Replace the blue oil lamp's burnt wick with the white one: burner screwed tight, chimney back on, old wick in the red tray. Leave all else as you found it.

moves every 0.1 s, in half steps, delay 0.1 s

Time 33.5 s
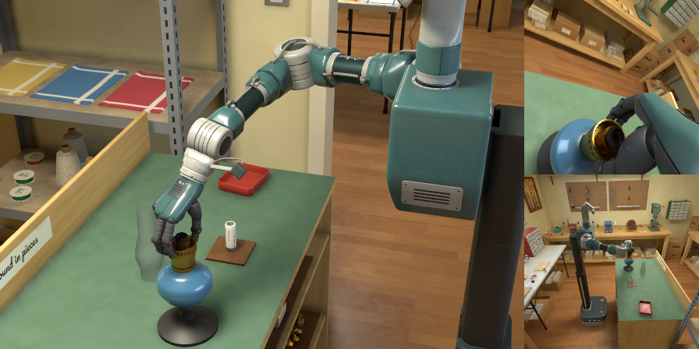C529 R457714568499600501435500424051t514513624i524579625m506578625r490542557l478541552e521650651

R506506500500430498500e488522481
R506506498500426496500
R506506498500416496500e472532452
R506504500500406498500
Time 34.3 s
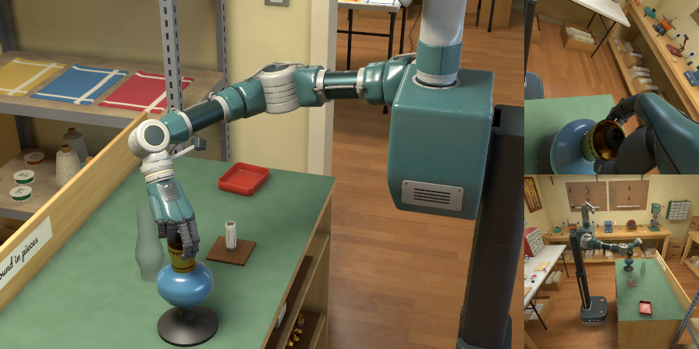C529 R458714568499600499556500417051t514513624i524579625m506578625r490543556l478542551e510656632

R504502502502404498500
R504502502504426498500e479484415
R502502502504454498500
R502502502502480498500
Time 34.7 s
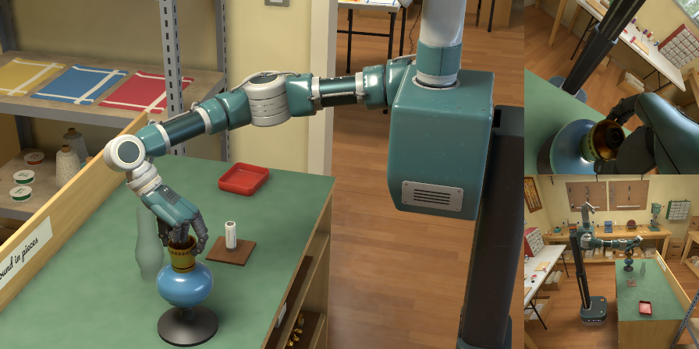C529 R458714568500600499594500466051t515512624i524579625m506578625r490543556l478542551e503654612

hold
hold
R502500502502502500500t500514498i499492499m500492498
R502500502502504500500t500504500i500498500m500497500
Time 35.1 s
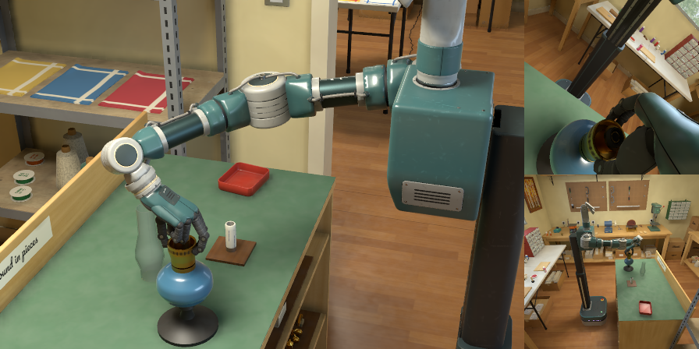C529 R458714568500600499596500471051t514512624i524579625m506578625r490543556l478542551e503653609

R502500502502506500500t500499500i500501500m500501500
R504498500502510500500t501498500i500501500m500501500
R502498502502528500500t501498500i500501500m500501500
R502500502500550500500t501498500i500502500m500502500
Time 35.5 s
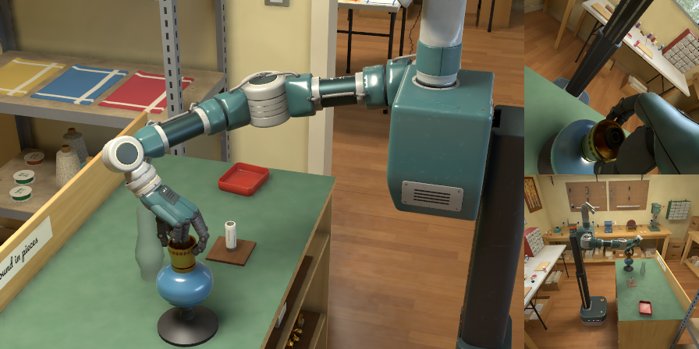C529 R458714568500600500593500464056t514510624i524581625m506581626r490543556l478542551e503653610

R504500500500576502500t501495500i500506500m500506500r500499502l500499501
R504500500500596502500t500493500i500509500m500510499r500498504l500499502e530510600
R504500500500606500500i500507500m500508500r500497505l501498505
R506498498498608500500t500497500i500503500m500503500r500499506l501499503
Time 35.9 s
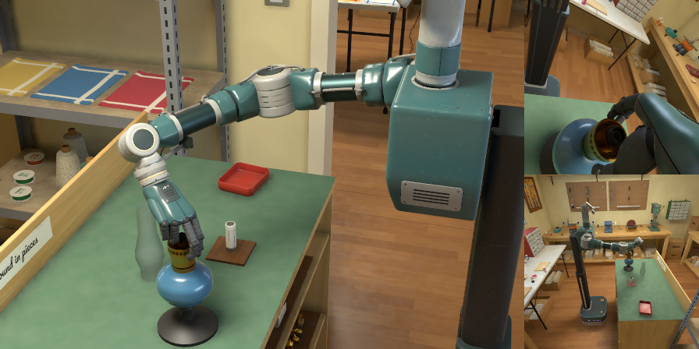C529 R458714569500600501557501418069t515505624i524589625m506589625r490542559l478541552e507656626

R504498496498606502500l501498505e548494590
R504498496500602502500r500501503
R504500496500588500500r500500502e528460552
R502502496498576502500r500500502l500500502
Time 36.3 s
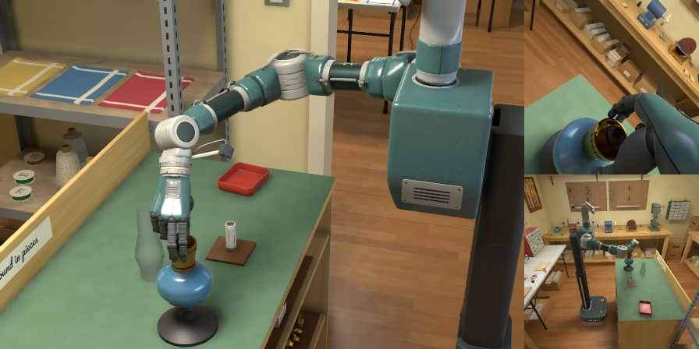C529 R458714569500600501484501401072t515503624i524590625m506590625r490541564l479539558e517654645

R500500498500570502500e510448521
R504500498500564500500r500499501
R504498498500560500500e496448496
R504500496500560500500
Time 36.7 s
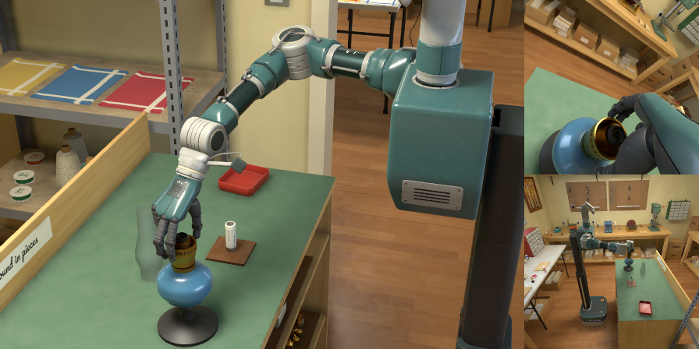C529 R458714569500600500438501421072t515503624i524590625m506590625r490540566l478539559e519643650

R502498496500562502500
R502500498500572502500
R500498498500582502500
R498498496500592502500e475528464
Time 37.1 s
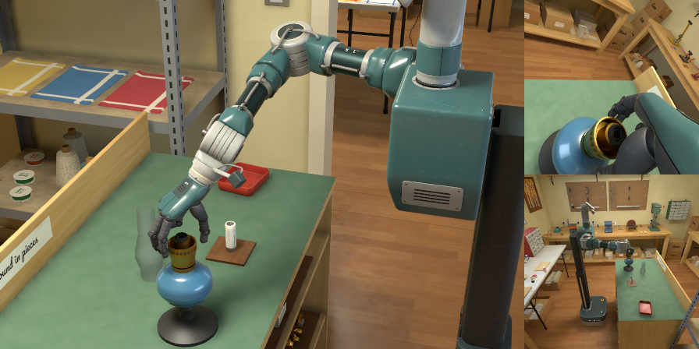C529 R458714569500600500408500461072t515503624i524590625m506590625r490540566l478539559e518640649

R500498494500600502500
R500498494502606500500e458520427
R500500496502608500500
R502500498502594500500
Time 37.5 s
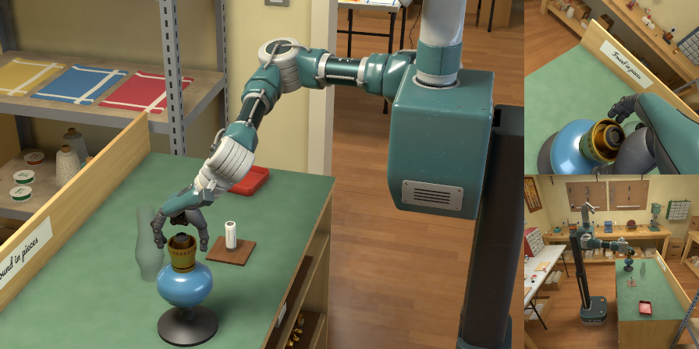C529 R458714569500600499406500534072t515503624i524590625m506590625r490540566l478539559e512646638

R504500498502574500500e477522438
R504500500502546500500
R504500498502520498500
hold
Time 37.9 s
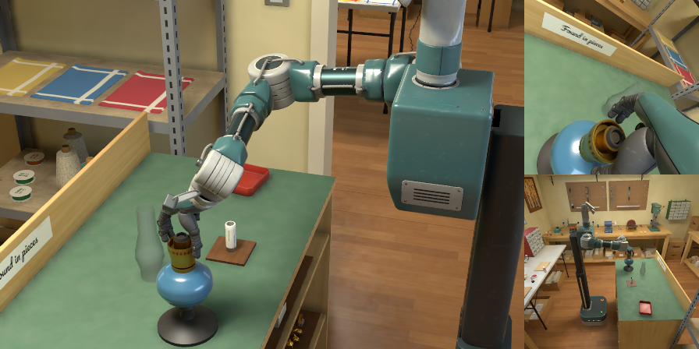C529 R458714568499600499431500573072t515503624i524590625m506590625r490540566l478539559e506650626

hold
Rt500501500i500499500
Rt500505500i500495500m500495500
hold
Rt500505500i500495500m500495500
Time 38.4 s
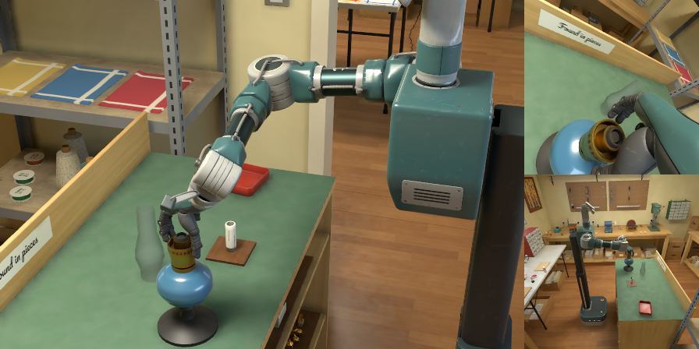C529 R458714569500600500432500573070t515504624i524589625m506589625r490540566l478539559e506651625

Rt500505500i500495500m500495500
Rt500505500i500495500m500495500
Rt500505500i500495500m500495500
Rt500499500i500495500m500495500
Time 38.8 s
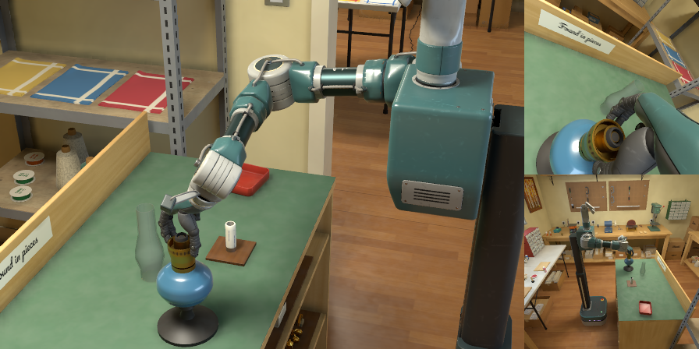C529 R458714568500600500432500573057t515510624i524582625m506582626r490540566l478539559e506651625

Rt501500500i500499500m500499500
Rt501508500i499497500m500497499r500500499l501500499
Rt501518498i499494499m500494498r500500497l501500497
Rt501522497i499491499m500491498
Ri499490499r500500497l501500497
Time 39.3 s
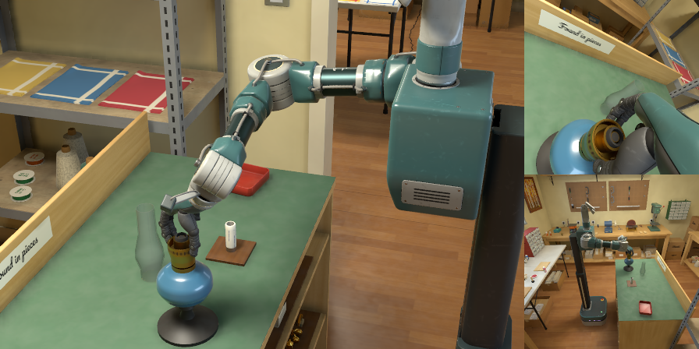C529 R458714568500600500432501573053t515512624i524580625m506580625r490540564l479539557e506651625

R502500500500486502500t501521497i499488499m500489498r500500497l501500498
R500502500500462500500l500500498
R500502500500436500500r500500497l500500498e518482551
R502502498500410500500
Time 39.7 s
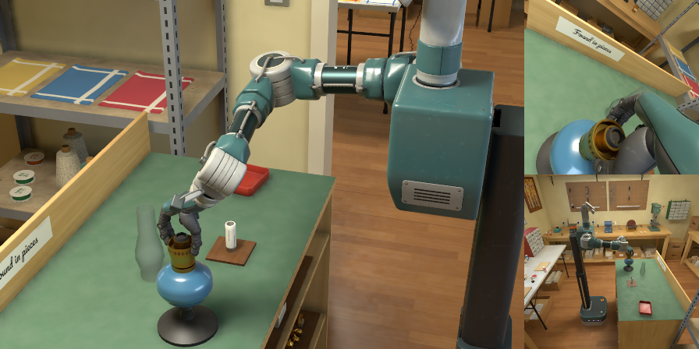C529 R458714568500600500419500559052t515512624i523579625m506579625r490540561l479539555e507650628

R502502498500396498500r500501497l500501498e536476575
R502504498500392498500
R504504498500398500500e537474561
R504504498500406498500t500522497r500501499l500501499e525462540
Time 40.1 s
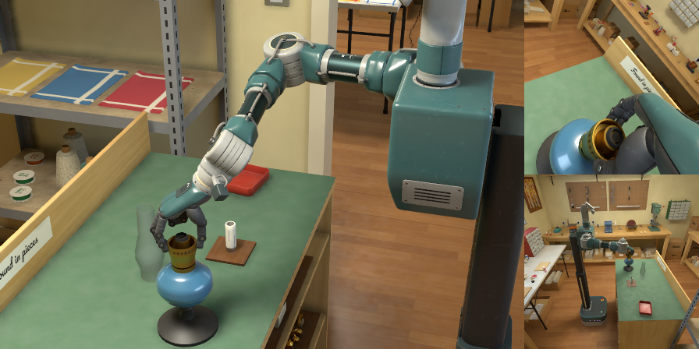C529 R458714569500600500401500487052t516512624i524580625m506579625r490540558l479540553e514645643

R506506498500414496500
R506506498498428498500
R506506500498438498500t500521497r499501499l500501499
R504506500500442498500
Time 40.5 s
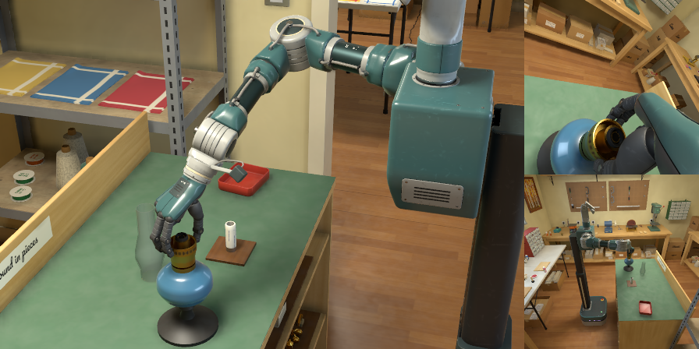C529 R457713568500600500425500434052t515513624i523580625m506580625r490541557l478541552e518637649

R504506498500442498500
R504504496500438498500e502564502
R504504496500432498500
R504504498500428498500
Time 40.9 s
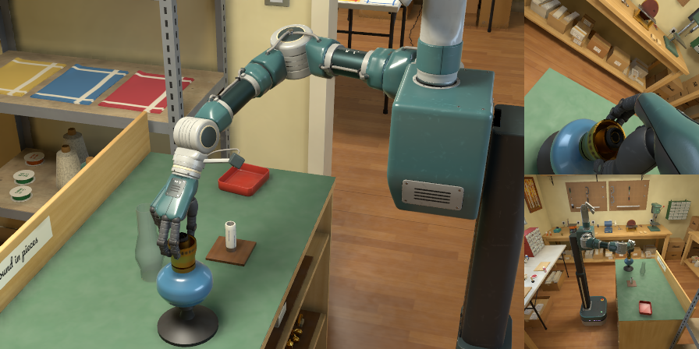C529 R457713568499600500461500408052t515513624i524580626m506580625r490542556l478542551e518642649

R504504496500416498500
R504504498502404498500e462534433
R504502498502394496500
R504502498502390496500
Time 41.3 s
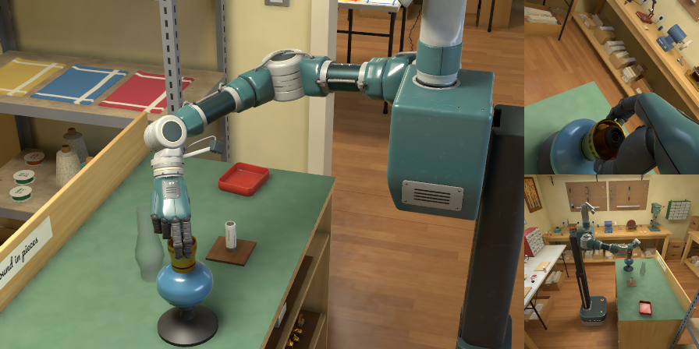C529 R457713568499600500524500403052t515513624i524580626m506580625r490542556l478542551e514653641

R504502498500390498500e454498385
R504500498500394498500
R504498498502410498500
R504498498502432498500
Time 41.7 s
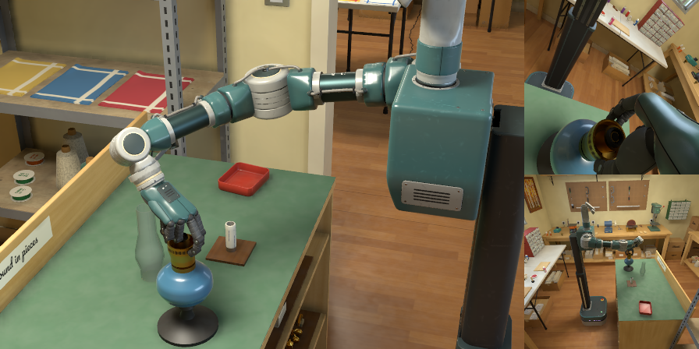C529 R458713568500600499586500449052t515513624i524580626m506580625r490542556l478542551e504653619

R504494500502462500500
R504490500
R504484500502498500500
R504476500
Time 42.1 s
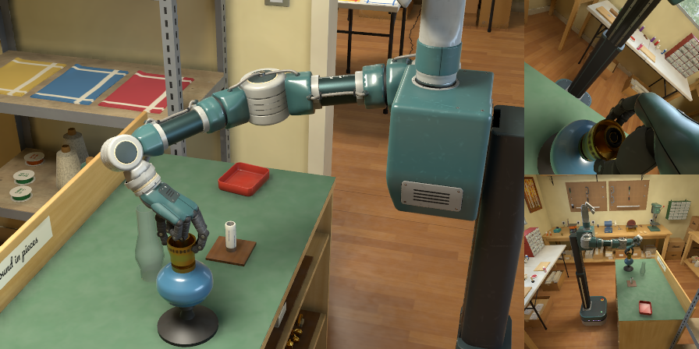C529 R458712568500600499596500471052t514513624i524580626m506580625r490542556l478542551e503652610

R504466498
R504456498e498474502
R504452498e496470498
R504450500e496472498
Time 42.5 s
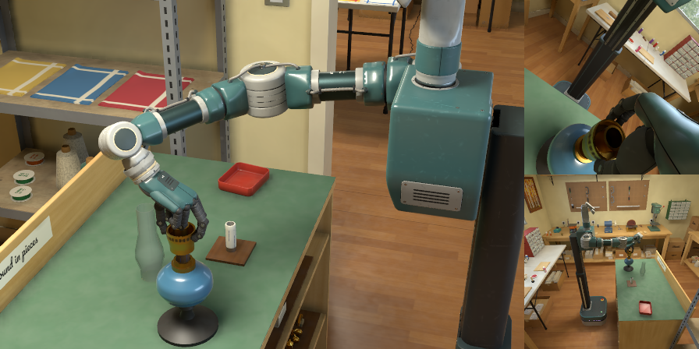C529 R458704568500600500596500471052t514513624i524579626m506580625r490542556l478542551e502648611

R504452498
R502456498
R502466498
R504478498
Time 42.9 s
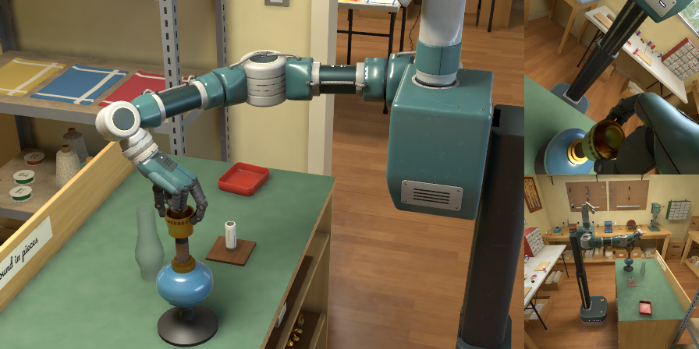C529 R458695568500600500596500471052t514513624i524579626m506580625r490542556l478542551e502643612

R504488498
hold
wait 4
R504500500t502521497r500501499
hold
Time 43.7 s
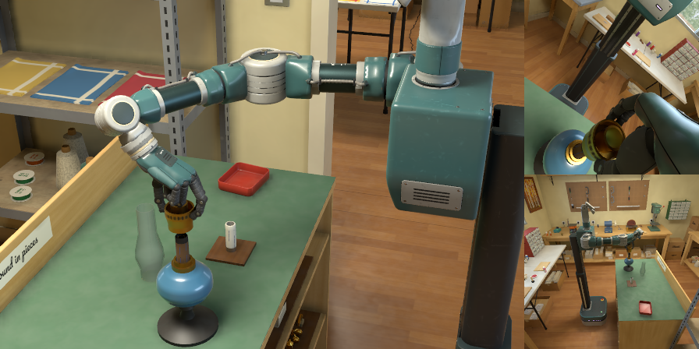C529 R458693568500600500596500471052t514513624i524579626m506580625r490542556l478542551e502641612

hold
hold
R510496505500504500500
R521494516500512500500
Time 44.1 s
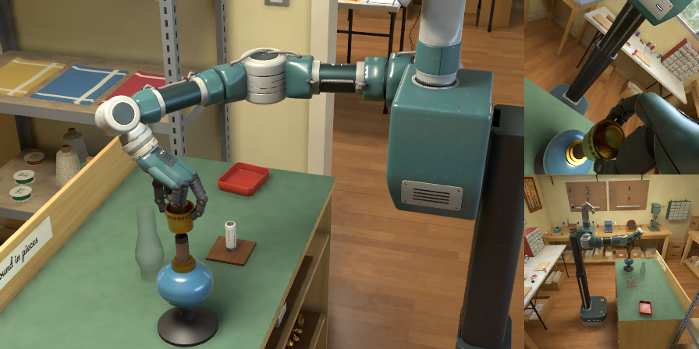C529 R458693568500600500596500470052t515513624i524579626m506580625r490543556l478542551e502641612

R535490531500522500500
R546492542500528500500e528496592
R548506544500534500500
R543524539500536500500
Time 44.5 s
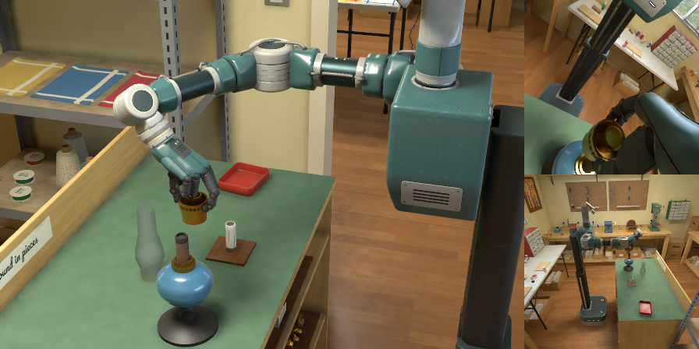C529 R466692576500600500589500455052t515513624i524579626m506580625r490543556l478542551e506641627

R537546531500536500500
R532562525500536500500
R530570522500536500500e539536555
R530570522500536500500e542534553
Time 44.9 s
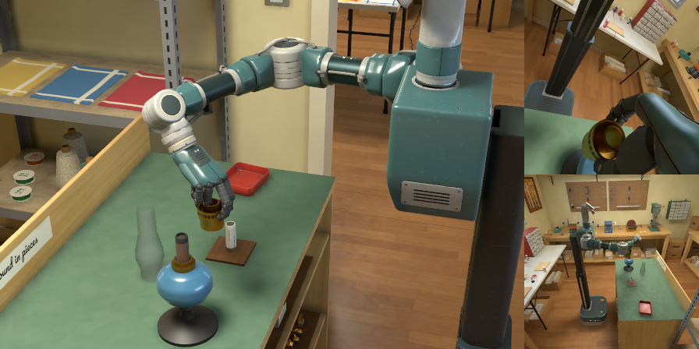C529 R473703583500600500573501432052t515513624i524579626m506580625r490543556l478542551e515647643

R530568524498536500500e544532551
R530568524498536500500e544530547
R528568524500538500500
R528568524500538500500
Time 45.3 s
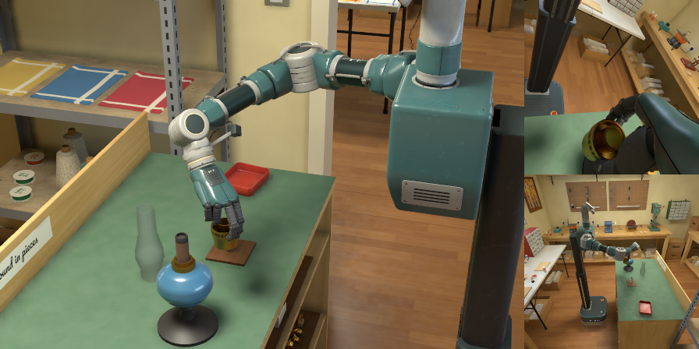C529 R479718588500600500552500414052t515513624i524579626m506580625r490543556l478542551e524653654

R530568524500536502500
R530570524500536502500
R528568522500536500500e546526528
R528568522500536500500e544522524
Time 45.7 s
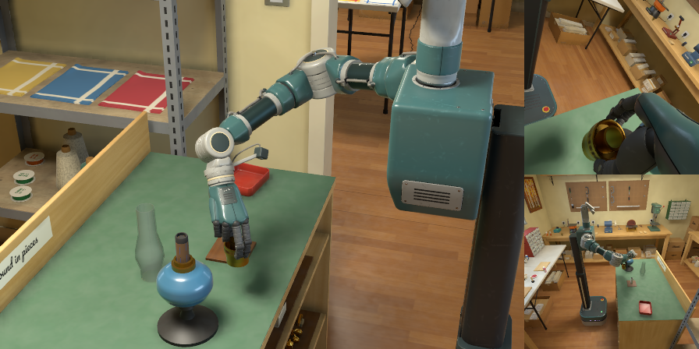C529 R485734594500600500526500403052t515513624i524579626m506580625r490543556l478542551e535660662

R528568522500534502500e544522522
R526566520500530502500
R519558514500522500500
R513552507500514500500
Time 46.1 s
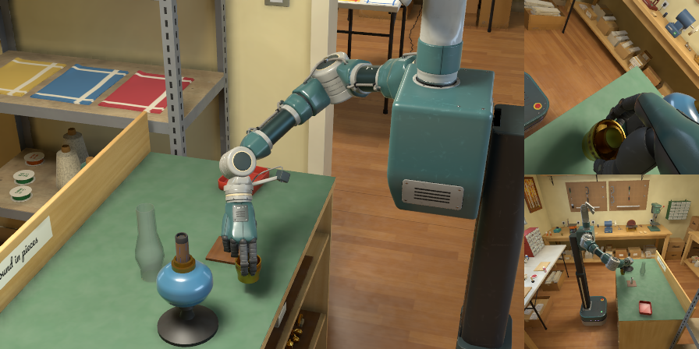C529 R490749599500600500502500400052t515513624i524579626m506580625r490543556l478542551e544665667

R506540501
R502528498500502502500
R500516496
R502508498
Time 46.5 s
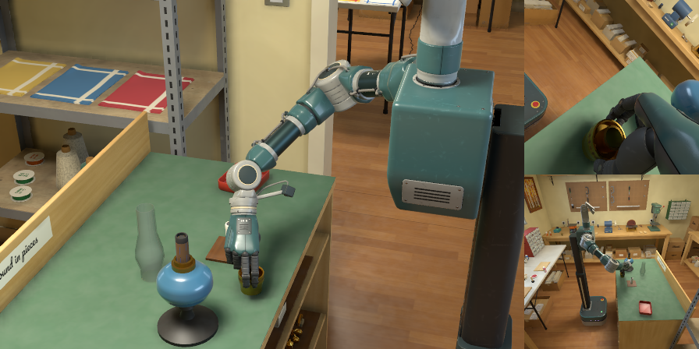C529 R491757600499600500497500400052t515513624i524579626m506580625r490543556l478542551e546670666

R502502498
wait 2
Rt501511499i500494499m500495499
Rt499500500i500499500m500499500
R502500498t500499500i500501500m500501500
R502498498t500499500i500502500m500502500
R502492498t500499500i500502500m500502500
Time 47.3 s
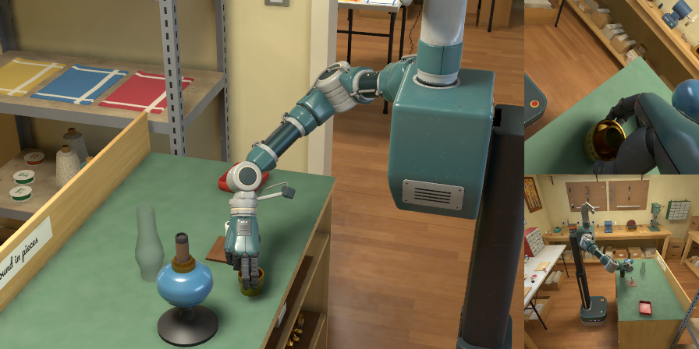C529 R491757600499600500497500400055t515510624i524581626m506581625r490543556l478542551e546671666

R502482498t500498500i500503500m500503500
R502464498t500493500i500508500m500508500r500500503l500499503e501476510
R502448496t500494500r500499503
R497436488500502504500r500498507l501498506
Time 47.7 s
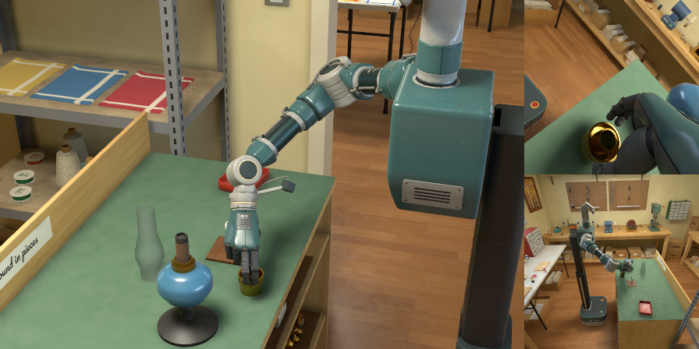C529 R491752600499600500498500400066t515506625i524587626m506587626r490542557l478541552e546668667

R492430479501502510500r500499504l500499503
R485424465501502518500l500500503
R478422454502504524500r500500502l500500502e488460505
R473422444502504528500
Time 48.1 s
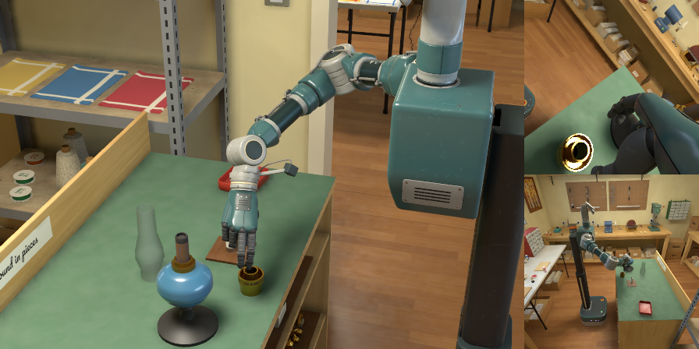C529 R488736595489599501496501400071t515504624i524590625m506590625r490541562l478540557e547661670

R471424442502504530500t500501500r500500502
R471426442500504530500r500500502l501500501
R471426440500504530500
R471426440502504530500
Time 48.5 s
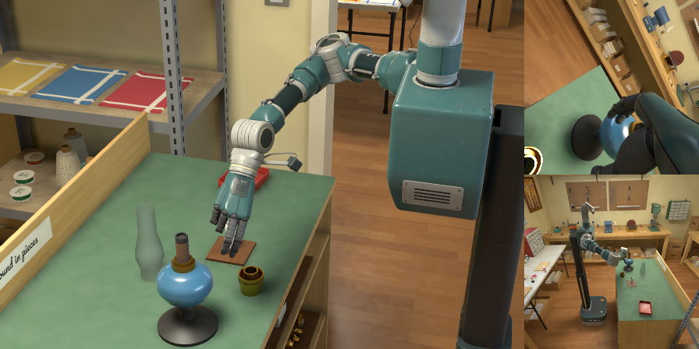C529 R480720583468595503493501400070t515504624i524590625m506590625r490541565l478540559e542654669

R471428440502504528500r500499501l500499501
R471430442500504528500
R473436446500504526500
R481452459502502520500
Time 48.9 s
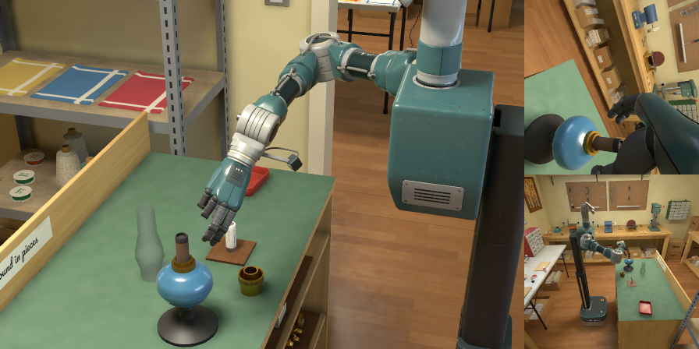C529 R473704571449586506489500401070t515504624i524590625m506590625r490540566l478539560e535651665

R488470475501502514500
R495486488
hold
hold
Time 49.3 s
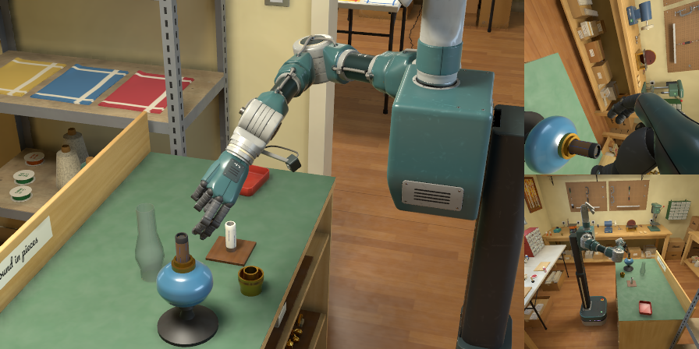C529 R470698567442581507488500401070t515504624i524590625m506590625r490540566l478539560e531651662

R502500496
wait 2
R502500496
hold
R500500496
hold
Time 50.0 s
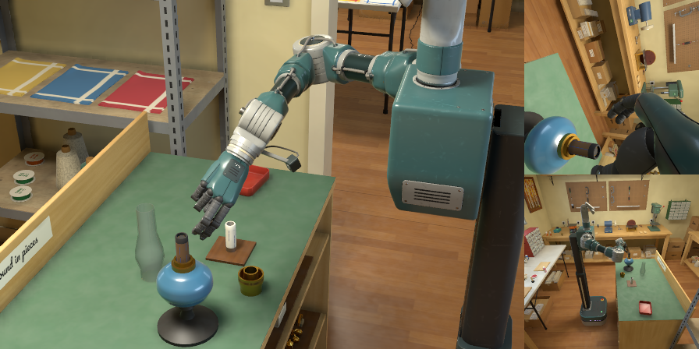C529 R470698566442581507488500401070t515504624i524590625m506590625r490540566l478539560e531651662

hold
hold
R498506498t500505500i500495500m500494500
R492514499t500511500i500489500m500489500
R482524499t500511500i500488500m500488500
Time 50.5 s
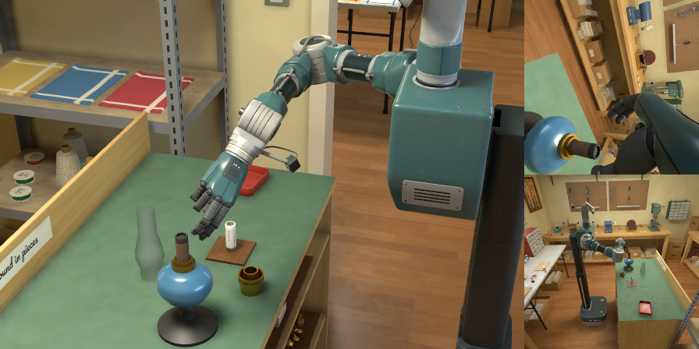C529 R470698566442581507488500401068t515505624i524589625m506589625r490540566l478539560e531652661

R472534500t501500500i499500500m500499500
R468542501t501505499i499498499m500497499r500500499l501500499
R470542500t500501500i500497500m500497500r500501500l501500500e491512489
R476538500t500504500m500495500
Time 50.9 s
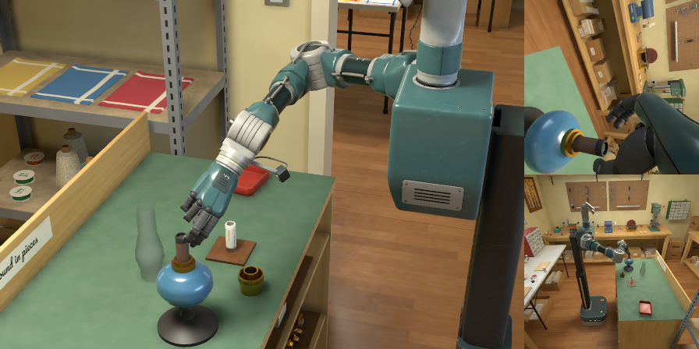C529 R464706567442581507488500401053t515513624i523581625m506580625r490540566l479539560e530655659

R480530500t500503500i500499500m500499500
R488520499t500512499i499495500m500495499r500500498l500501498
R494510497t500501500i500499500m500499500r500499500l500501500
R498506498t500505499i500495499m500496499r500500499l500500499
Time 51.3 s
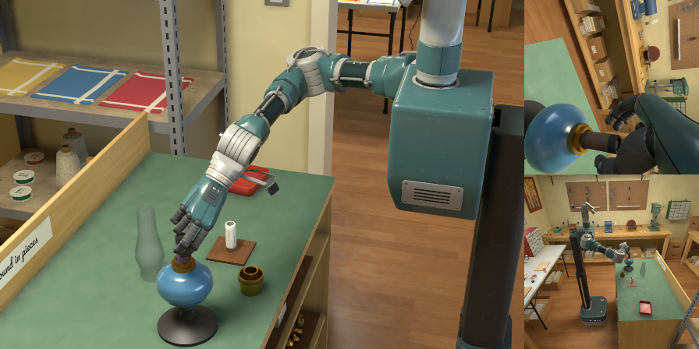C529 R459712568442581507488500401041t515519624i523576625m506575625r490541566l479539559e528657658

Rt500496500i500501500m500502500r500500501l500499501
Ri500501500
Rl500500501
Rt500502500i500498500m500498500
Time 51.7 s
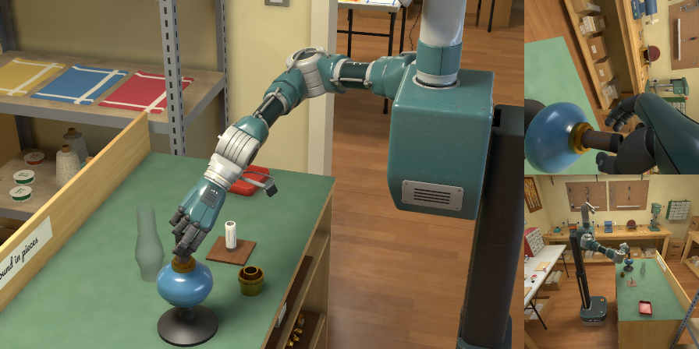C529 R458713568442581507488500401039t515520624i523574625m506575625r490540566l479539559e528657657

Rt500504500i500496500m500496500
Ri500496500
Rt500503500i500496500m500496500
Rt500503500i500496500m500496500
